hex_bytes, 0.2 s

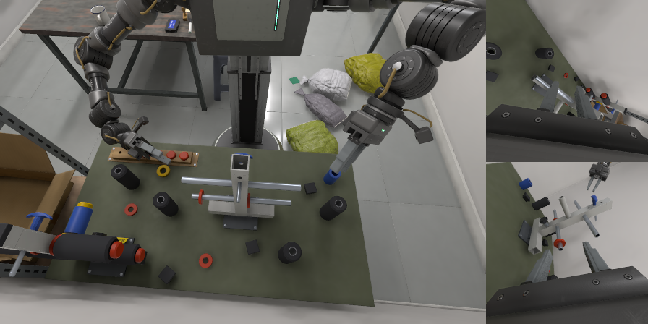R -269 679 363, 88 -2 -48, -9 -99 -12, 60. L 216 457 223, -42 74 -52, -70 -63 -34, 32. Base. Camera 884, 0 89 45, 100 0 0

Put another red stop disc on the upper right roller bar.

7FE80181180080080074C8067FA7F7800800800B5A800800925
